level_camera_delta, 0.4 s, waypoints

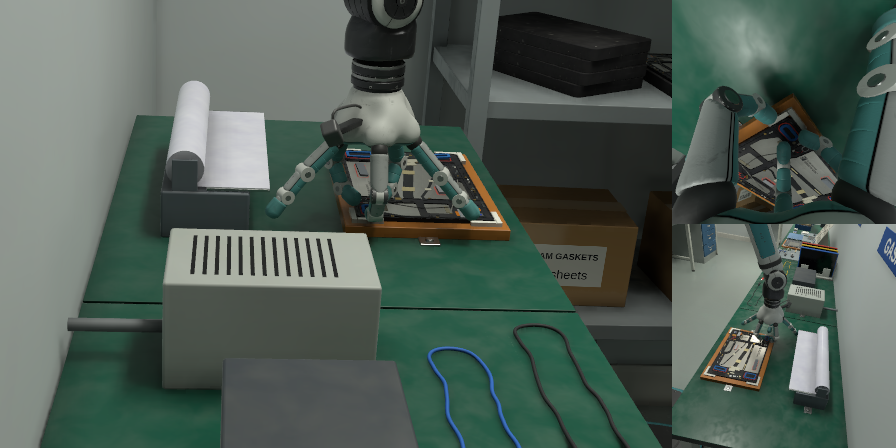R 67 464 1216, 1 100 0, -10 0 99, 37, tips 0 -27 133, 113 -37 129, 15 21 132, -16 21 132, -113 -37 129. Base. Camera 488, 2 37 93, 100 -6 0

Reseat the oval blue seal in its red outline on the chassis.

R501467500500500501501t500500500i500500500m500500500r500500500l500500500
